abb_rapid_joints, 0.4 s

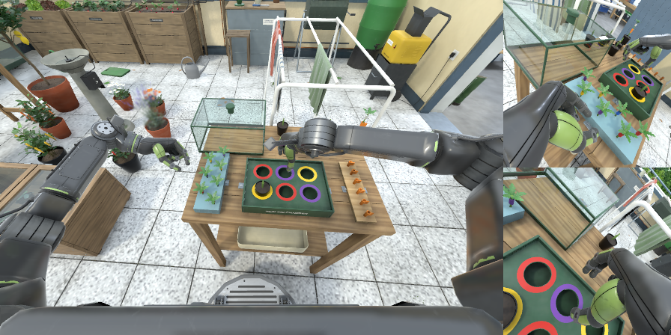R joints 83 42 -93 114 -133 70 -109, 499 -116 87, 0 -1 -100, 99 16 0, 59, tips 15 10 124, 24 84 125, 7 84 126, -10 40 66, -21 39 59. L joints 42 46 -33 71 113 -83 -5, 475 227 89, -55 -65 -53, -81 57 14, 10, tips 15 -29 124, 16 -64 125, 6 -43 75, -10 -40 66, -21 -39 60. Torso joints 427. Base. Head 0 52. Camera 99 0 550, 62 0 -78, 0 -100 0
T_ROB_R: MoveAbsJ [82.9,42.1,-93.4,113.6,-133.2,70.0,-109.0], vmax, fine, tool0;
T_ROB_R: g_MoveTo 59.3;
T_ROB_R: Set_thumb [14.9,9.6,124.5];
T_ROB_R: Set_index [23.9,83.5,125.3];
T_ROB_R: Set_middle [6.6,84.3,125.5];
T_ROB_R: Set_ring [-9.9,40.3,65.7];
T_ROB_R: Set_little [-21.2,39.4,59.4];
T_ROB_L: MoveAbsJ [41.6,45.8,-33.1,70.8,112.9,-83.2,-5.0], vmax, fine, tool0;
T_ROB_L: g_MoveTo 9.7;
T_ROB_L: Set_thumb [15.3,-28.9,124.0];
T_ROB_L: Set_index [15.6,-63.9,124.9];
T_ROB_L: Set_middle [6.1,-43.4,74.6];
T_ROB_L: Set_ring [-9.8,-40.1,65.9];
T_ROB_L: Set_little [-21.1,-38.6,60.0];
Set_torso [427.2];
Set_base [0.0,0.0,0.0];
Set_head [-0.1,51.5];

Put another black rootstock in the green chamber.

T_ROB_R: MoveAbsJ [84.8,46.9,-92.6,97.0,-119.2,54.6,-136.3], vmax, fine, tool0;
T_ROB_R: g_MoveTo 59.4;
T_ROB_R: Set_thumb [15.0,9.7,124.5];
T_ROB_R: Set_index [23.9,83.7,125.3];
T_ROB_R: Set_middle [6.6,84.6,125.5];
T_ROB_R: Set_ring [-9.9,40.4,66.0];
T_ROB_R: Set_little [-21.6,39.5,59.0];
T_ROB_L: g_MoveTo 10.2;
T_ROB_L: Set_thumb [15.2,-29.4,123.9];
T_ROB_L: Set_index [15.4,-64.3,124.9];
T_ROB_L: Set_middle [6.4,-43.6,74.7];
T_ROB_L: Set_ring [-10.1,-40.3,66.5];
T_ROB_L: Set_little [-21.3,-38.7,59.8];
Set_base [0.1,0.1,0.0];
Set_head [0.0,51.5];
